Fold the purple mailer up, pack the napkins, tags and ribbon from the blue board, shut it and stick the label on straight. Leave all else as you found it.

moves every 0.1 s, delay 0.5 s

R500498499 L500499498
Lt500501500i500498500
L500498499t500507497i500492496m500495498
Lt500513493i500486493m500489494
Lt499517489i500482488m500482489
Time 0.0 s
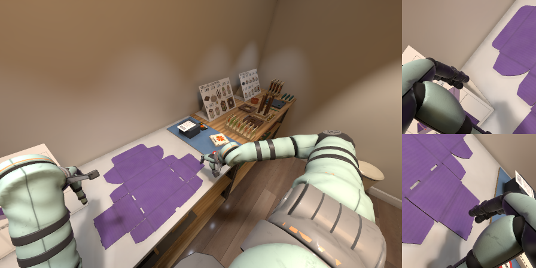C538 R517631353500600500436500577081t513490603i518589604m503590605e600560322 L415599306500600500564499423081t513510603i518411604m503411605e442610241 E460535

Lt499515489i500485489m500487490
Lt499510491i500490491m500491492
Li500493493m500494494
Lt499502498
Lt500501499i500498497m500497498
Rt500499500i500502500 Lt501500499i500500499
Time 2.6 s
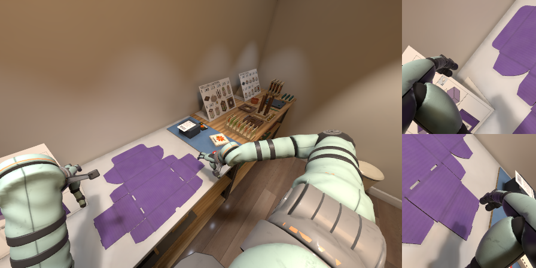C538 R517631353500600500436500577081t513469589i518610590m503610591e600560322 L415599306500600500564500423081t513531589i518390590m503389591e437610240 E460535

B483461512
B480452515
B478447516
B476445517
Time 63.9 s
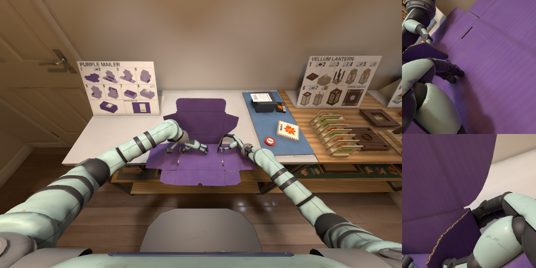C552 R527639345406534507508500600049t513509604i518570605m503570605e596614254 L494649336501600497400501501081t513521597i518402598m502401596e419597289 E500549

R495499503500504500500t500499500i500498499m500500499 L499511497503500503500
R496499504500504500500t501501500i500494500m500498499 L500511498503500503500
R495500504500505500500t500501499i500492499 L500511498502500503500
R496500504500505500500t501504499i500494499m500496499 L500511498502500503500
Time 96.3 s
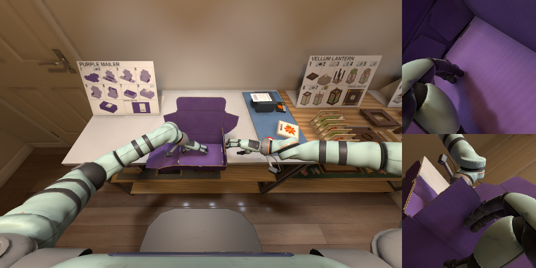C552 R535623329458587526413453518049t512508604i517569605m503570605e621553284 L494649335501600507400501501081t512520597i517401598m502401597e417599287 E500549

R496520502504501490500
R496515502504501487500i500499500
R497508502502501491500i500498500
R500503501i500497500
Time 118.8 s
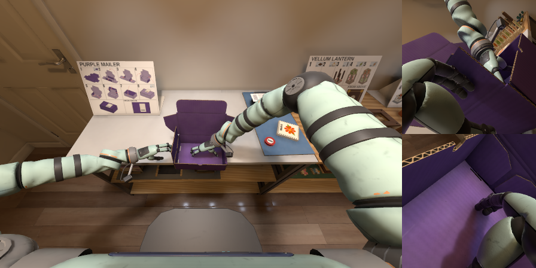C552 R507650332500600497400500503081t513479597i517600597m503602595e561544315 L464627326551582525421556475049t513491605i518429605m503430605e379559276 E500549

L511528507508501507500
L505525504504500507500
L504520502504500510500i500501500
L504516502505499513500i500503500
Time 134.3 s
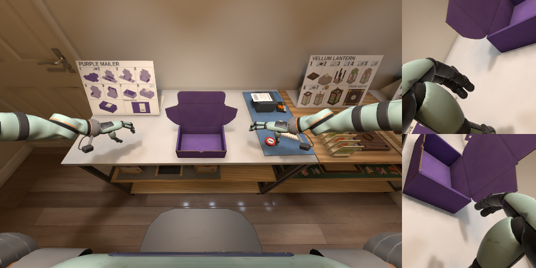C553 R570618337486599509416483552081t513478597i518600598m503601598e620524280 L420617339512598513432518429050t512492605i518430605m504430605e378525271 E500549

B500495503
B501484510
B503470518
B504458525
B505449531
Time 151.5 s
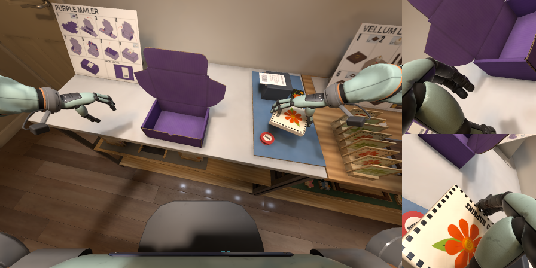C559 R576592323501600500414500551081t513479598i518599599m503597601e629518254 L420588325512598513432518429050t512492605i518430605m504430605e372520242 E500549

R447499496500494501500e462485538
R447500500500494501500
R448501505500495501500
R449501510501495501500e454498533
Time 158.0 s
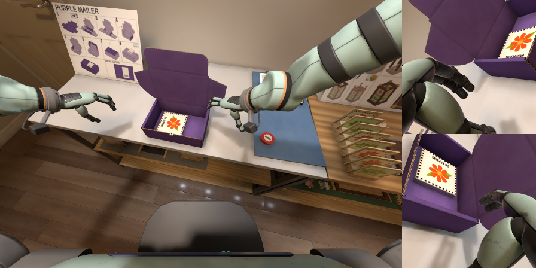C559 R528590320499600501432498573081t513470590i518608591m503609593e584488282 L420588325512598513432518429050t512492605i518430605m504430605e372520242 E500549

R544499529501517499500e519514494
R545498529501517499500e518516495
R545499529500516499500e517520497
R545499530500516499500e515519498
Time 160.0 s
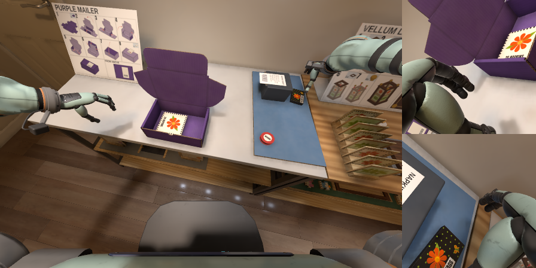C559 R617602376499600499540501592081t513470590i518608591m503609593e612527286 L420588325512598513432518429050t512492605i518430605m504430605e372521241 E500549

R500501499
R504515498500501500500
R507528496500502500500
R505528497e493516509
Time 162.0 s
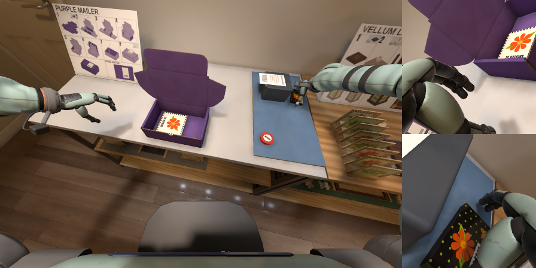C559 R620617375500600500541500591081t513470590i518608591m503609593e610535290 L420588325512598513432518429050t512492605i518430605m504430605e372520242 E500549

Rt500504502i500488507m500488504
Rt500504502i500487505m500487503
Rt500505503i500486503m500487502
Rt500507503i500491501
Rt500495497i500505499m500489501
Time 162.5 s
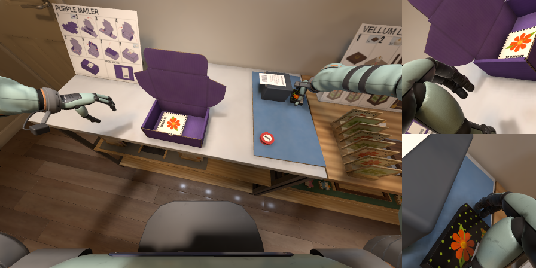C559 R620617375500600500541500591081t513480598i518598599m503596602e610535290 L420588325512598513432518429050t512492605i518430605m504430605e372520242 E500549

Rt500503501i500496501m500498501
Rt500514504i500489502m500496501
Rt500523506i500483502m500494501
Rt501524506i500485502m500492501
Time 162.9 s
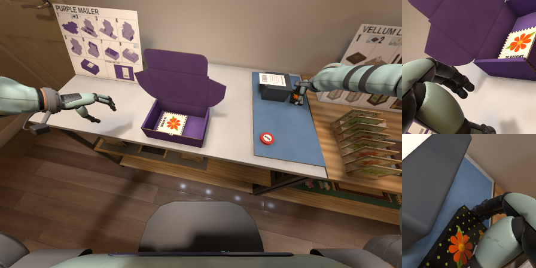C559 R620617375500600501541499591081t512484601i518585605m503587604e610535290 L420588325512598513432518429050t512492605i518430605m504430605e372520242 E500549

Ri499485502m500491501
Ri499484502
hold
hold
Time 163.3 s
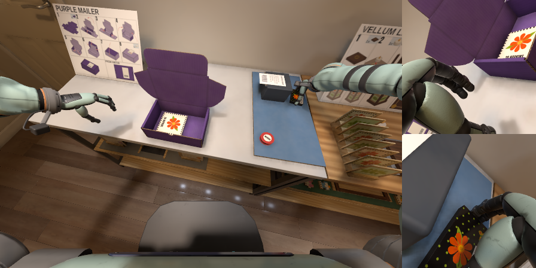C559 R620617376500600501541499591081t512484601i518584605m503585605e610535290 L420588325512598513432518429050t512492605i518430605m504430605e372520242 E500549

R501495498
R501487498
R500475499
R499466498
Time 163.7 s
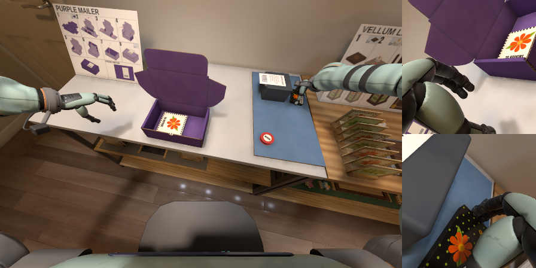C559 R620616375500600500541500591081t512486602i518584605m503585605e610535290 L420588325512598513432518429050t512492605i518430605m504430605e372520242 E500549

R499462498
R500462498
R500463499
R500466499e500486496
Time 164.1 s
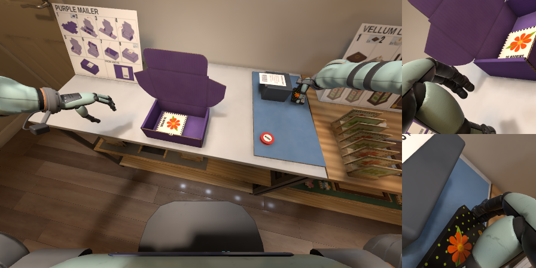C559 R620611375500600500541500591081t513486602i518584605m503584605e611532288 L420588325512598513432518429050t512492605i518430605m504430605e372520241 E500549

R500479499
R499492499
Rt500520504
R500499499
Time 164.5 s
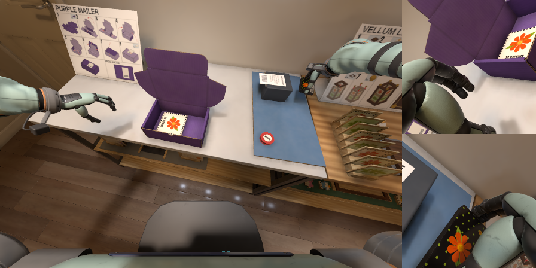C559 R620597375500600500541500591081t513486602i518584605m503584605e613526285 L420588325512598513432518429050t512492605i518430605m504430605e372520242 E500549

hold
hold
B497503496
B488512484
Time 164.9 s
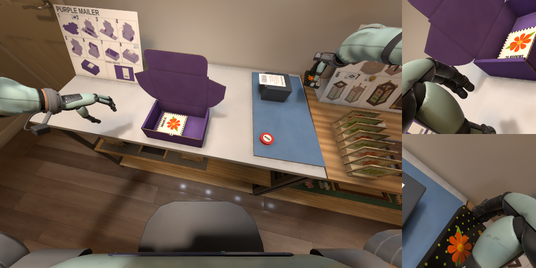C559 R619590375500600500541500591081t513486602i518584605m503584605e613522283 L420588325512598513432518429050t512492605i518430605m504430605e372520242 E500549

B478522470
B473528462
B473527463
B480520473
hold
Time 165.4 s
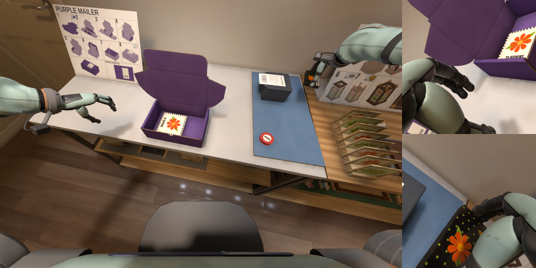C559 R619591375500600500541500591081t513487602i518584605m503584605e612522280 L420588325512598513432517429050t512492605i518430605m504430605e370520241 E500549

hold
Rt499518504i499483502m501492500
hold
hold
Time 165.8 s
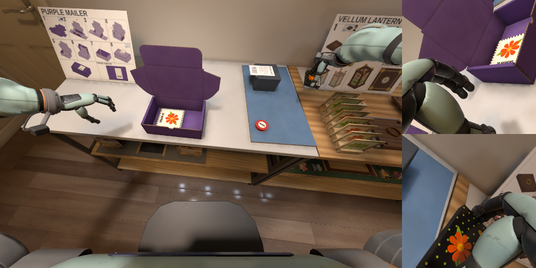C559 R620589376500600501541499591081t513487602i518584605m503584605e614522284 L420588325513598514432519429050t512492605i518430605m504430605e372520244 E500549

hold
hold
hold
hold
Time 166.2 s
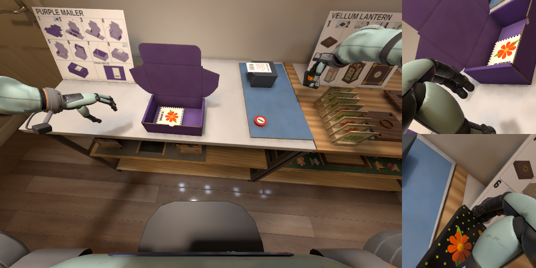C559 R620592375500600499541501591081t513486602i518584605m503584605e612523283 L420589325512599512432517429050t512492605i518430605m504430605e372519242 E500549

hold
R480498489500491500500
R459499479500483500500
R453499476500480500500
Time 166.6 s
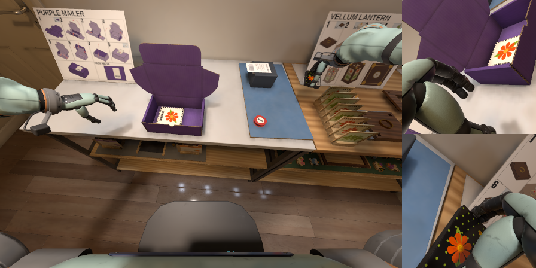C559 R620590376500600500541500591081t512485602i518583605m503583605e614522284 L420588325512598513432518429050t512492605i518430605m504430605e372520243 E500549

R453500477500479500500
R453502478500480501500e503494493
R453502478499480501500
R453501477499479501500
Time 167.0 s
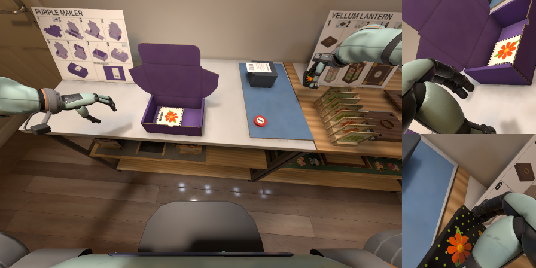C559 R613591372500600500533500595081t512485602i518583605m503583605e615520280 L420588325512598513432518429050t512492605i518430605m504430605e372520242 E500549

R453500477500479501500t501518504
R453499477500479501500
R453499477499479501500
R452499478499480501500e492498509
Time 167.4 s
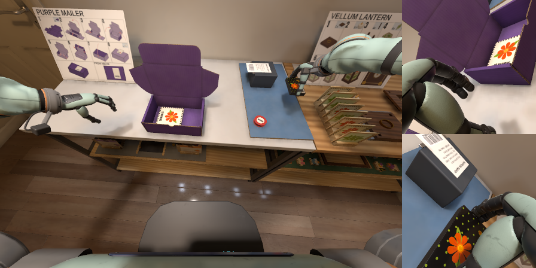C559 R593592363501600500503499600081t512485602i518583605m503583605e617518276 L420588325512598513432518429050t512492605i518430605m504430605e372520242 E500549

R452499478500480501500e490498511
R453499477500479500500e489498512
R453499477500479500500e487498514
R452498478500479501500e485499516
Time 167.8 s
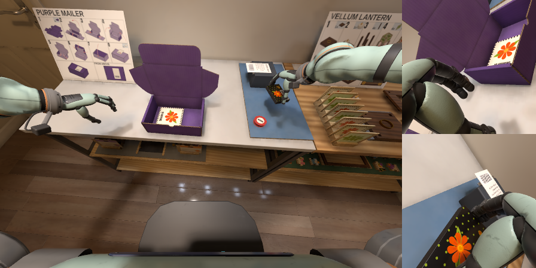C559 R572593354501600500471500596081t513486602i518583605m503584605e617518276 L420589325512598513432518429050t512492605i518430605m504430605e372520242 E500549

R452499479499479501500t499517504e482499518
R452500484499479501500
R450500489500479501500
R450500496500480501500
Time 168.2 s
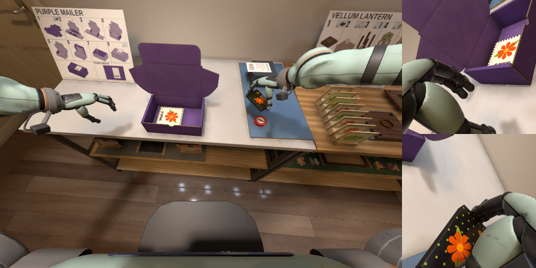C559 R552592344501600500443500583081t513486602i518583605m503584605e613516281 L420588325512598513432518429050t512492605i518430605m504430605e372520242 E500549

R450501501500480501500
R450501504500480501500
R450501505500480501500
R450502506500482501500
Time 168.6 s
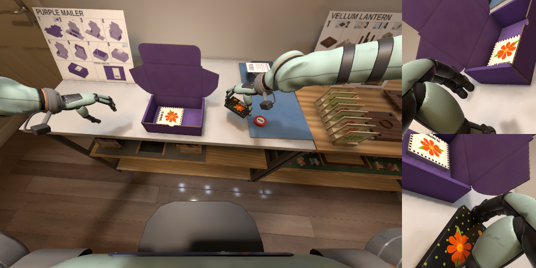C559 R530593337500600500420500560081t513485602i518583605m503583605e603516290 L420588325512598513432518429050t512492605i518430605m504430605e372520242 E500549

R450502506501486501500e456521518
R450503505501490501500e453516514
R451503505501494500500
R451503505
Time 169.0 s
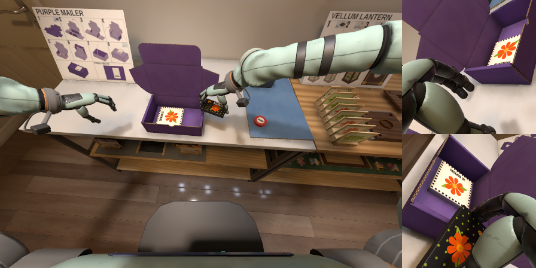C559 R510594337500600499407501537081t513485602i518583605m503583605e592522299 L420588325512598513432518429050t512492605i518430605m504430605e372520242 E500549

R454502504
R473501502
R492499501
hold
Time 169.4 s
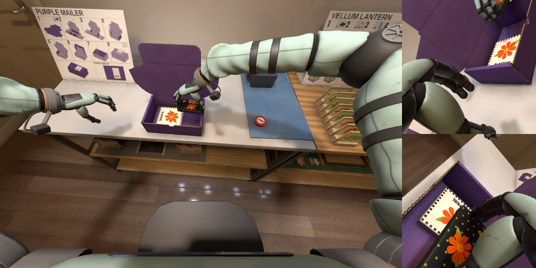C559 R485595340500600499401500513081t513485602i518583605m503583605e568533307 L420588325512598513432518429050t512492605i518430605m504430605e372520242 E500549

hold
hold
hold
R501514500
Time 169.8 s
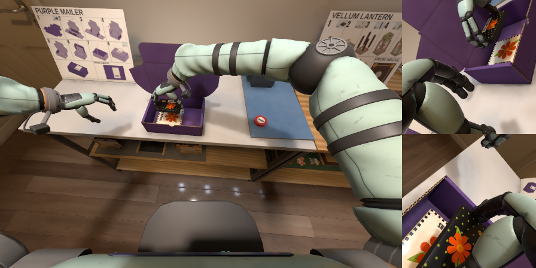C559 R470597342501600499401501512081t513485602i518583605m503583605e556536308 L421588325512598513432518429050t512492605i518430605m504430605e373520242 E500549

R502529501
R502532500e494522499
R502528499e494519499
R501521499t498518504i500483501e495516499
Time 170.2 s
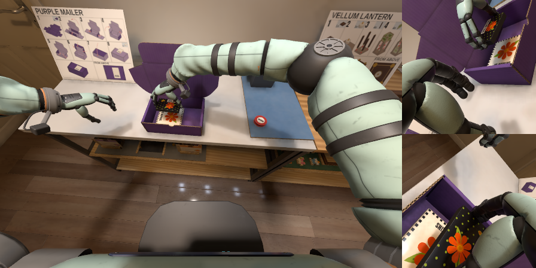C559 R469597342500600500401500513081t513485602i518583605m503583605e555536308 L420588325512598513432518429050t512492605i518430605m504430605e372520242 E500549

R501515498e496513499
R501506498e498507499
Re498505499
hold
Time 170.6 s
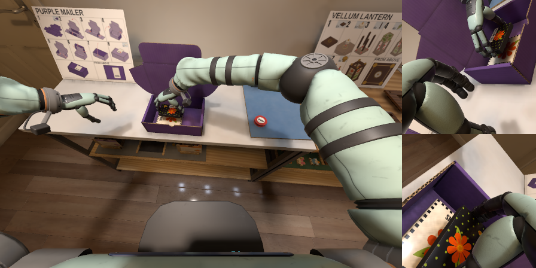C559 R469609343500600500401500513081t513485602i518583605m503583605e554545308 L420589325512598513432518429050t512492605i518430605m504430605e372520242 E500549

hold
R501499499500500500500t501517504m500492501
hold
hold
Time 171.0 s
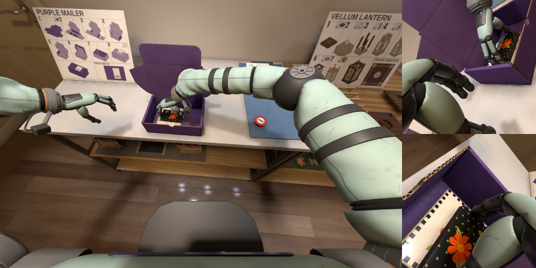C559 R469614343500600500401500513081t512485602i518583605m503583605e553547308 L420588325512598513432518429050t512492605i518430605m504430605e372520242 E500549

hold
R501498499
hold
hold
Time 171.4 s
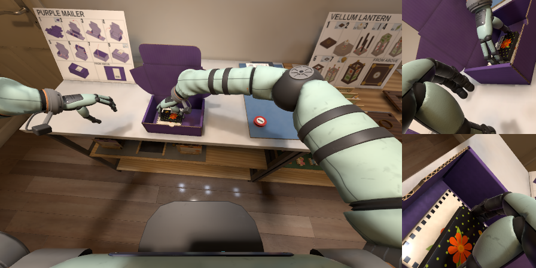C559 R469614343500600500401500513081t511485602i518582605m503583605e553548308 L420589325512598513432518429050t512492605i518430605m504430605e372520243 E500549

hold
Rt501517504i499485501m499493500
Rt501508502i500493501m500497500
Rt500499500i500501500m501500500
Rm500501500
Rt499498498i500501500m500501500
Rt499499499i500501500m500502500
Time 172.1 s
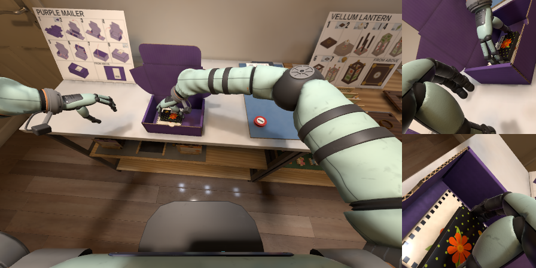C559 R469614343500600500401500513081t512485602i518582605m503583605e553547308 L420589325512598513432518429050t512492605i518430605m504430605e372520242 E500549

Rt500498498i500503500m500503500
Rt500492496i500513495m500512496
Rt499494496i500511495
Rt498498498i499508495m500509496
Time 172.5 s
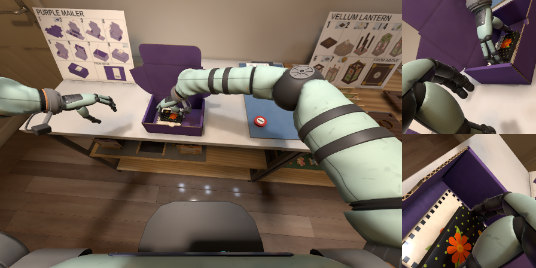C559 R469614343500600500401500513081t512482600i518585605m503585605e553547308 L420589325512598513432518429050t512492605i518430605m504430605e372520242 E500549

Rt500502501i499504497
Rt501504502i500503497
Ri500503498
Rt501503501i500503498
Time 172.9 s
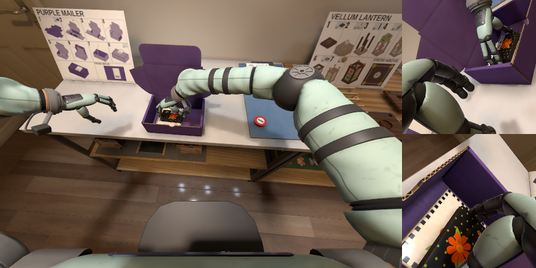C559 R469614343500600500401500513081t512478598i518592603m503592604e553547308 L420589325512598513432518429050t512492605i518430605m504430605e372520242 E500549

Ri500503498
R501486499i500503498
R502468499i500503497
R502468498
